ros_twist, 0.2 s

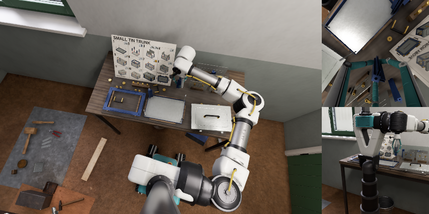R 582 46 112, 0 0 -100, 93 36 0, 14, tips 0 -11 199, 13 7 199, -12 7 199. Base. Camera 45 13 1049, 34 11 -93, 29 -96 0

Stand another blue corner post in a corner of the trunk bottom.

twist: {linear: {x: -0.077, y: -0.057, z: 0.123}, angular: {x: 0.01, y: -0.01, z: 1.08}}
gripper: {position: 0.000}
thumb: {thumb_x: 0.000, thumb_y: 0.006, thumb_z: -0.005}
index: {index_x: -0.010, index_y: -0.003, index_z: -0.002}
middle: {middle_x: 0.015, middle_y: -0.002, middle_z: -0.007}
cmd_vel: {linear: {x: 0.000, y: 0.000}, angular: {z: 0.00}}
